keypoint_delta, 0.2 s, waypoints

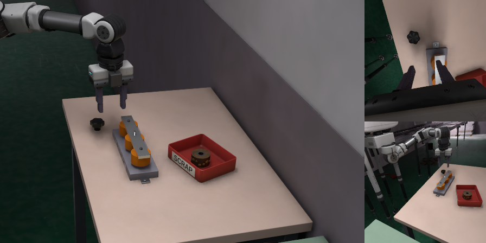R -152 773 1488, 2 100 0, 91 -1 42, 54. Camera 882, 3 48 88, 100 -5 0

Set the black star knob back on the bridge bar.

R467506538502500495496500506
